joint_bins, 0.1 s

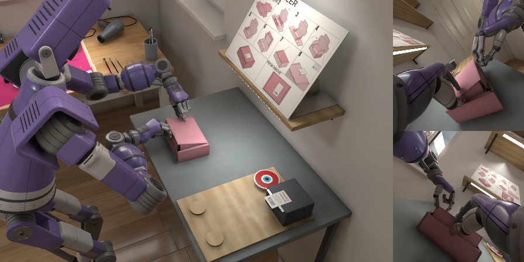R joints 62 26 -96 119 -46 -88 91, 430 29 885, 69 10 -72, 71 10 70, 0, tips 14 43 123, 22 52 125, 4 50 125, -12 51 122. L joints 58 23 -20 72 89 -82 -74, 531 95 877, 3 -41 -91, -8 91 -41, 8, tips 16 -32 123, 15 -65 124, 7 -43 70, -10 -41 62. Torso joints 450. Base. Camera 45 -1029 1891, 33 67 -66, 90 -44 0

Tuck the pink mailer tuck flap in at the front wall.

132 129 135 135 143 128 120 0 128 128 128 128 128 128 128 128 128 128 128 128 128 128 128 128 128 128 128 14 128 128 128 128 128 128 128 128 128 128 128 128 128 128 128 128
